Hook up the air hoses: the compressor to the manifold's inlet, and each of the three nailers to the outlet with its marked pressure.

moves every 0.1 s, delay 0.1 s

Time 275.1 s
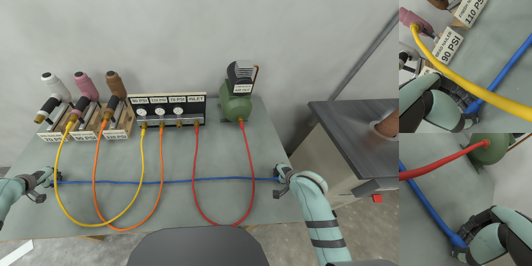C551 R577658317515599503498497600011t513526604i520550605m505550605e579623220 L357658313484599503502503400011t512472604i520449605m505448605e386606220 E497549

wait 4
R500498500 L500498499
R500492500500500499500 L500492499
R500483500500500498500 L501483500500500502500
R499475499500500496500 L502474500500500504500
R498472499500501494500 L503470499500500506500e497496495
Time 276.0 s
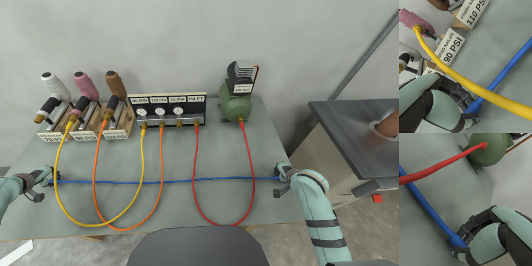C551 R577653316518598503498497600011t513526604i520550605m505550605e578623221 L357653312482598502502503400011t512472604i520449605m505448605e384604218 E497549

R499481500 L503480499
R500493500500500499500t501518494
hold
L501498500
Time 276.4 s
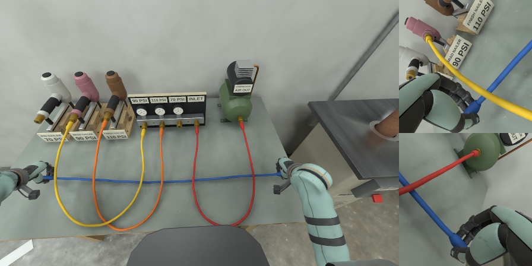C551 R576647316522597503498497600011t513526604i520550605m505550605e577624222 L357647312478597502501503400011t512472604i520449605m505448605e384604218 E497549

hold
B493500500
L500498500 B481500500
B468500500
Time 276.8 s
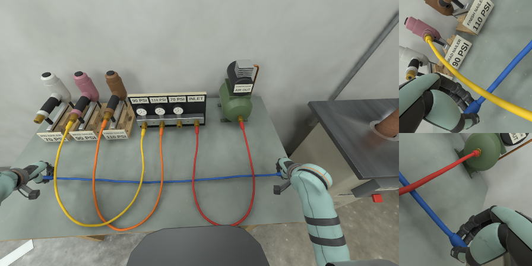C551 R577647315522597502498498600011t513527604i520550605m505550605e577624218 L357647311478598502501502400011t512472604i520449605m505448605e384604214 E497549

B456500500
B447500500
B442500499
B440500499
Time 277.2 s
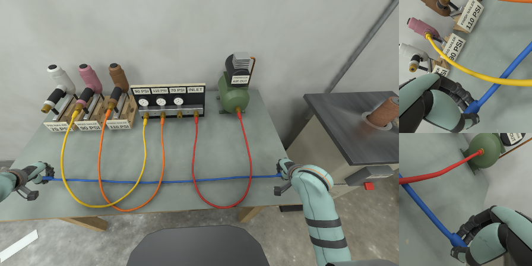C551 R577647315522597503498497600011t513527604i520550605m505550605e577624218 L357646312478597503501503400011t512472604i520449605m505449605e384604214 E497549

B441500500
B445500500
Rt499518494m500492497 B452500500
B462500500
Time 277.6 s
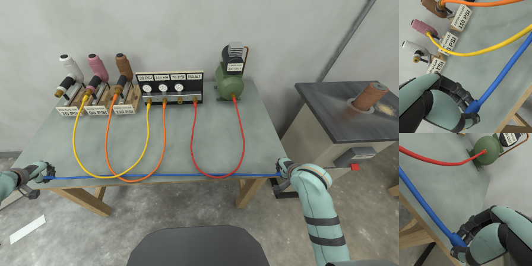C551 R576647317522597503498497600011t514527604i520551605m505550605e577624221 L357647313478597503501503400011t513472604i520448606m505449605e384604216 E497549

B473500500
B486500500
R501501505
hold
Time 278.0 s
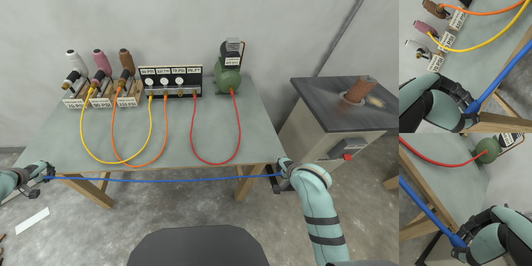C551 R576647318522597504498497600011t512527604i520550605m505551606e576624225 L357646314478597503501503400011t513472604i520449606m505449605e384604221 E497549

hold
hold
Rt502518493
hold
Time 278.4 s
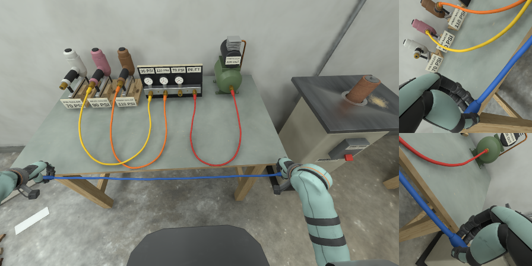C551 R577647316522597503498497600011t512527604i520550605m505551606e577624221 L357647312478598502501503400011t513472604i520449606m505449605e384604217 E497549

hold
hold
hold
hold
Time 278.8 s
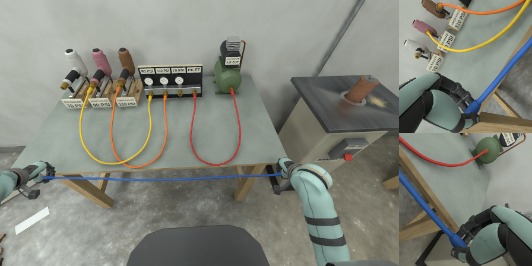C551 R577647316522597503498497600011t513527604i520550605m505551606e577624222 L357647312478597502501503400011t513472604i520449606m505449605e384604218 E497549

hold
R500497499500496499500 L503496498500503501500
R499495501500492498500 L506494497500508502500
R499493502501488497500 L508492496500512504500t500481493
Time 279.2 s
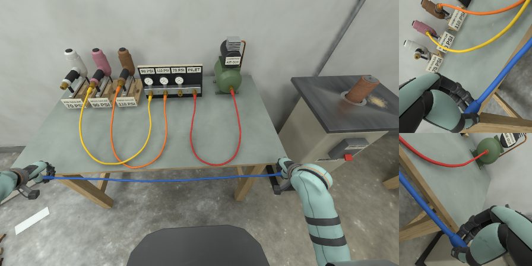C551 R576646317523597504494497600011t513527604i520550605m505551606e579623222 L358646312477597503498503400011t513472604i520449606m505449605e383603217 E497549

R499492503501484496500 L510491496501515505500
R499492503501483496500 L511490495501516505500
R498491503501482496500 L511490495500516505500
R498491503501482495500 L511491495500516505500
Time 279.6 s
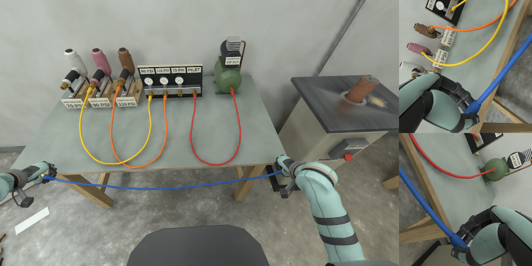C551 R575643318528595511471497596011t513527604i520550605m505551606e589620223 L362643311471595510475502403011t512472604i520449606m505449605e380598213 E497549

R498492503501483495500 L512491496501516504500
R497491502501483497500 L513490496503516503500
R495490501503482498500 L513489498504516503500
R493489501505483498500 L514489499505516502500e499496494
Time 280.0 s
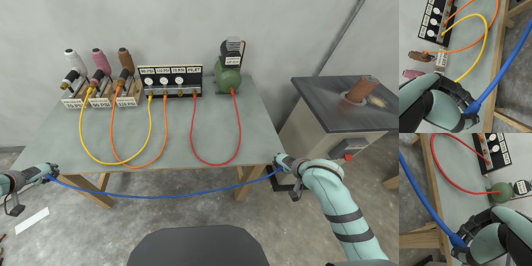C551 R574640320530593521446498584011t513527604i520551605m505551606e599614225 L367639309468593520452503412011t512472604i520449606m505449605e378594209 E497549

R492489500506483499500 L516489499506516501500
R491489500506483500500 L516488500507516500500
R490489500507484501500 L516488501507516500500
R489488500508484502500e512489497 L516489501507516500500
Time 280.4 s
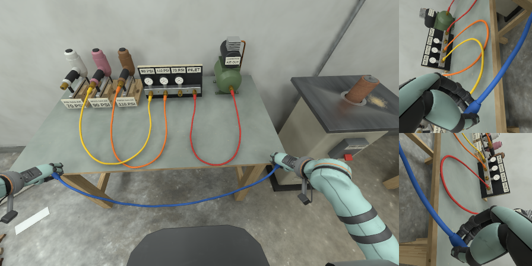C551 R569635321524590537426492567011t513527604i520551605m505551605e606609225 L374634310474589536432510427011t512472604i520449606m505449605e378593207 E497549

R489488500508483502500e513488499 L516489502507515500500
R489489500507483501500 L516489502507515499500
R489490501507484501500 L517489503507516499500
R488490502506483502500 L518489504505517499500
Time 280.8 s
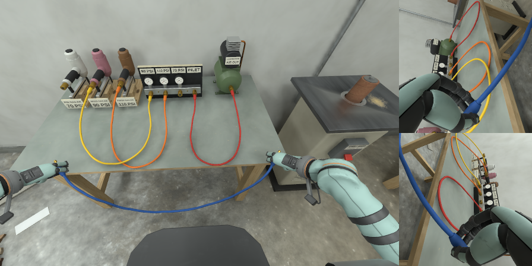C551 R564630321511585552412484544011t513527604i520551605m505551605e612603226 L381630311484585551417517447011t512472604i520449606m505449605e378594208 E497549

R487491504504482502500 L519489506504517499500
R486492507502482502500 L519489508503516499500
R486492508501482502500e510488526 L519488509501517498500
R486491509500482502500 L520488510500517498500
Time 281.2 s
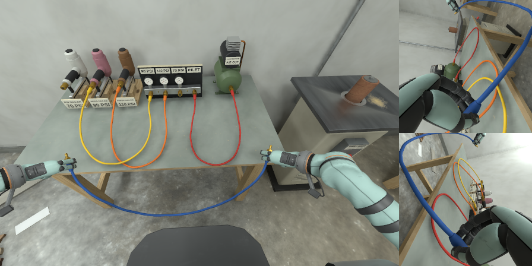C551 R557627324494582557404480519011t513527604i520551605m505551605e619596235 L390625314500582558407520471011t512472604i520449606m505449605e376594214 E497549

R486488511499482501500 L519486512500517498500
R491476516497484499500 L515478517497516500500
R497465521494486498500 L510470521494514502500
R502465520493491497500 L504469520493510503500
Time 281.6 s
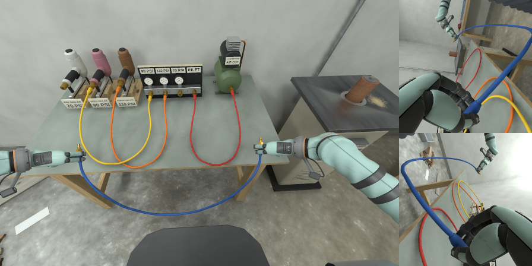C551 R552619330480584551402480494011t513527604i520551605m505551605e622588253 L398618321514583553402521494011t512472604i520449606m505449605e371587229 E497549

R505471515494496496500 L498474516494505504500
R504482507 L498484508496502503500
hold
L500497497
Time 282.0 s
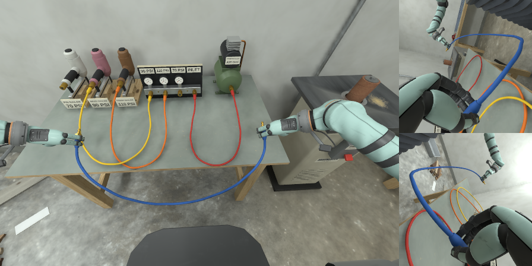C551 R553609335481588544402484489011t513527604i520551605m505550605e623582259 L398609326514588545401516500011t512472604i520449606m505449605e368581237 E497549

hold
hold
hold
L501499500
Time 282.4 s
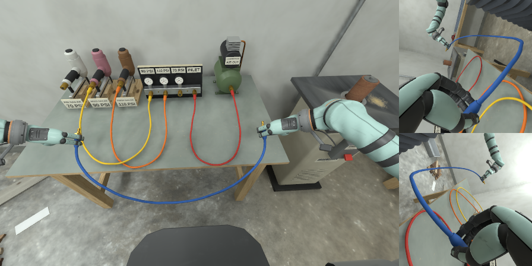C551 R553609335481588544402483490011t513527604i520551605m505550605e623582260 L398609326514588546401516500011t512472604i520449606m505449605e368581237 E497549

R500499499 L501500499
hold
hold
L500498499
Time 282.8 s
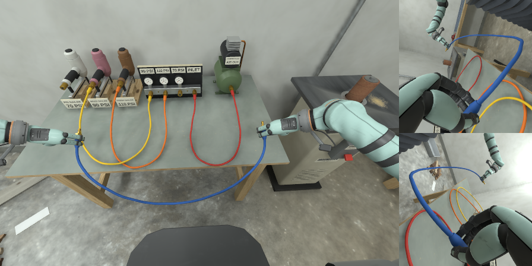C551 R553610335481588544402483490011t513527604i520551605m505550605e623582260 L398610326514588546401516500011t512472604i520449606m505449605e368581237 E497549

hold
B502502500
B507507500
B514515500
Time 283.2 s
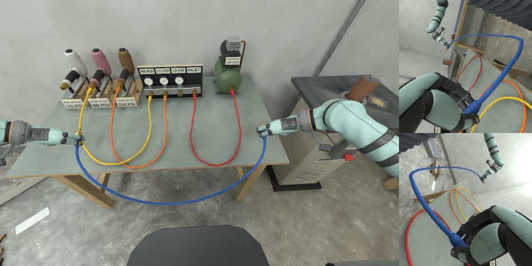C551 R553610335480587544402483490011t513527604i520551605m505550605e621582261 L398609327514588546401516500011t512472604i520449606m505449605e367581238 E497549

Li498511496m500508497 B521524501
B527531501
B533537501
B537542501
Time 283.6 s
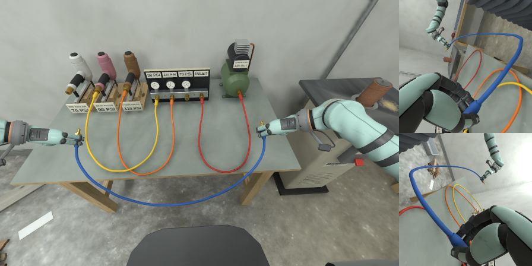C551 R552609335480588544402483490011t513527604i520551605m505550605e622582261 L397610327514588546401516500011t512472604i520449606m506449605e368581238 E497549

R499499500 B541546501
B543548501
B543548502
B543547502
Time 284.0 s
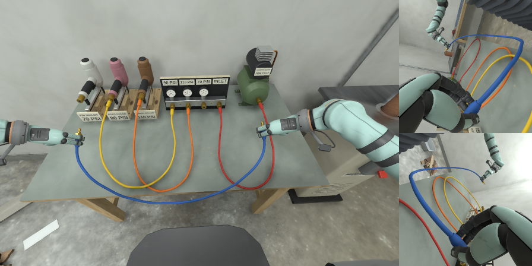C551 R553610335481588544402483490011t513527604i520551605m505550605e623582260 L398610326514588546401516500011t512472604i520449606m506449605e368581237 E497549

B542546501
B538543501
R502498498500499500500 B534538501
B529532501
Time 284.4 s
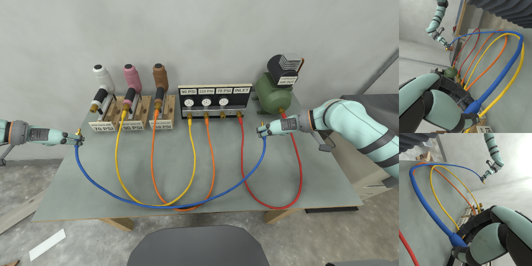C551 R553609334481588544402484489011t513527604i520551605m505550605e624582259 L398610326515588545401516500011t512472604i520449606m506449605e369581236 E497549

B523525501
B516518501
B508510500
hold
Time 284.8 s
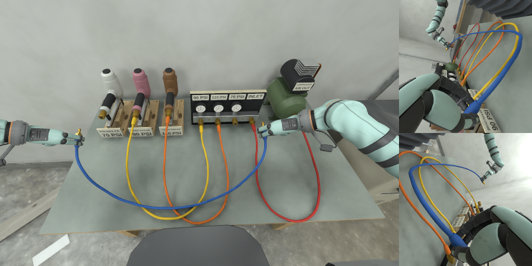C551 R554609334481588544402484489011t513527604i520551605m505550605e624581258 L399610325515588545401516500011t512472604i520449606m506449605e370581235 E497549

hold
hold
hold
Rt501517494i498490496
